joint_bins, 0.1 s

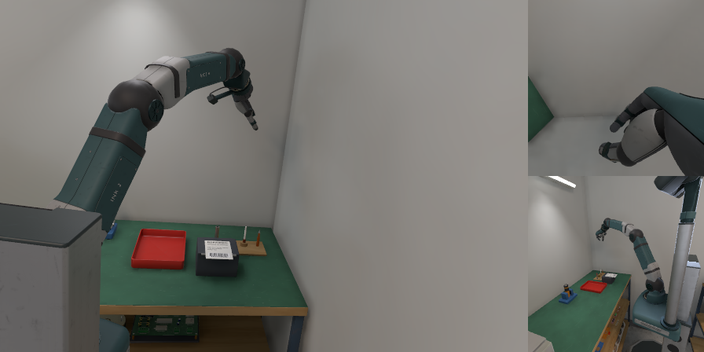R joints 23 24 56 47 -44, 684 -272 432, 19 -53 -82, 98 19 10, 11, tips 15 28 124, 15 65 125, 6 44 74. Torso joints 542. Base. Camera -516 -307 594, 97 -1 -26, 2 -99 13

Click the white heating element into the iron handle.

127 131 137 115 125 30 128 128 128 128 128 128 128 128 128 128 128 128 128
